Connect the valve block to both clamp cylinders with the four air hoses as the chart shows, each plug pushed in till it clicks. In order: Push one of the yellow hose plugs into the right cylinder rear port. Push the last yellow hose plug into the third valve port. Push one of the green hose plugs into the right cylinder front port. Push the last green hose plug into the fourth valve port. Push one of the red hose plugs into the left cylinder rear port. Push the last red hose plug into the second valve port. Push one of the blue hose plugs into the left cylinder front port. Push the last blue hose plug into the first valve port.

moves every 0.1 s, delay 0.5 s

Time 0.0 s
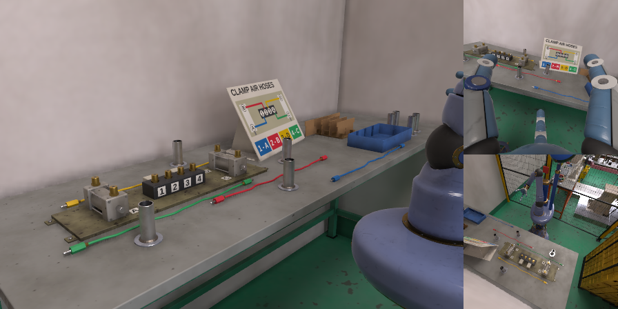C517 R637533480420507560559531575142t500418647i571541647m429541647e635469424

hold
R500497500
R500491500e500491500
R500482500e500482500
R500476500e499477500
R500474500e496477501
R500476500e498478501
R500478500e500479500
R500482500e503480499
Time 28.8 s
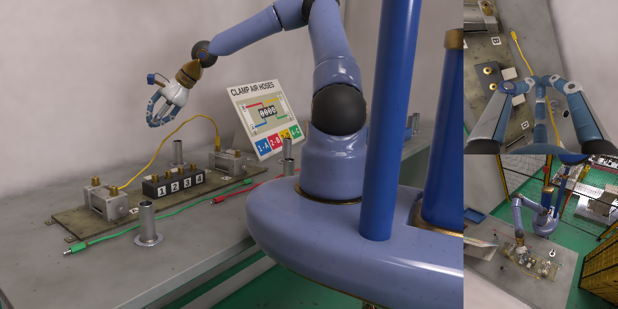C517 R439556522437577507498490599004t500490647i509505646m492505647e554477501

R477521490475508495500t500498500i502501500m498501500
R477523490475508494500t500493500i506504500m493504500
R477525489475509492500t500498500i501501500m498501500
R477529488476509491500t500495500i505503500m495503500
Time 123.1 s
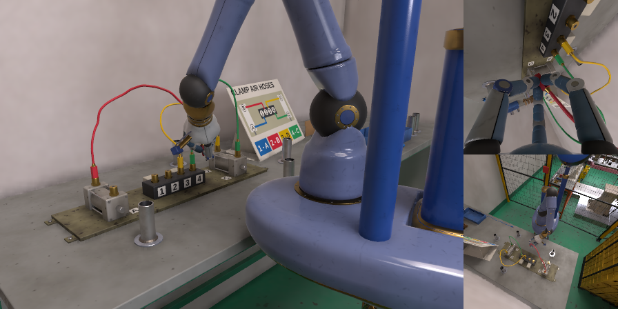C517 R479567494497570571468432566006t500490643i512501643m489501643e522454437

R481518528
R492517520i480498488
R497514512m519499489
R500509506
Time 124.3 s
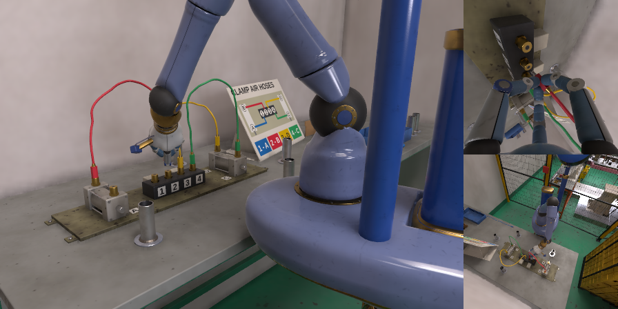C517 R452573503485570569485429569006t500490643i512502643m489502643e505463440

Rm519499489
R500501501501500500500
R501504502503501499500
R501506503504501499500
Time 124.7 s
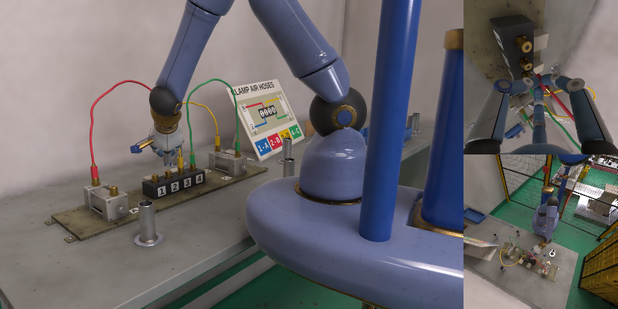C517 R452573503485570569485429569006t500490643i512502643m489502643e505463440

R501507504505501499500
R501507503504501499500m519499490
R500506501
R500506500
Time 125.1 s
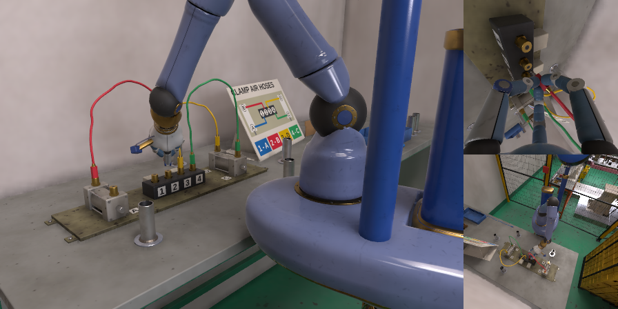C517 R452574503485570570485428568006t500489643i512502643m489502643e504463440

R500506500
R500505500
R500503500i481496488
hold
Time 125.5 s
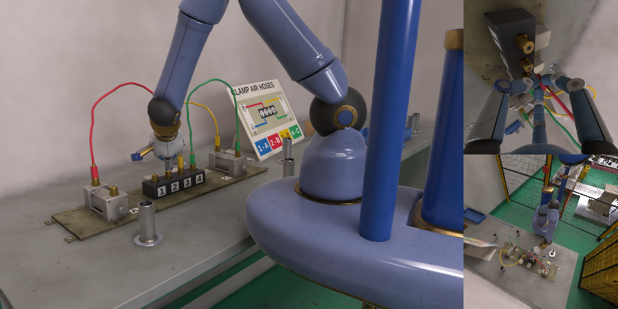C517 R453577505488566574485425564006t500489643i512502643m489502643e500466439

Rm519499489
hold
R500503500t500501500i479494486m521498487
R499507500500500499500m522498487
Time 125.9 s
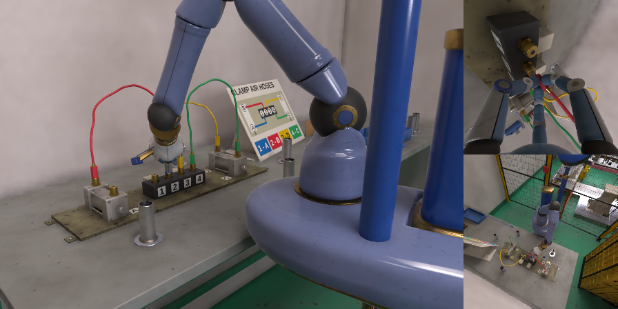C517 R453579505488566574485425564006t500489643i512503643m489502643e498468439

R498510500t500507496i485495492m515496492
R498511500m515495492
R499510501
hold
R499502502t500499501i487495493m514495492
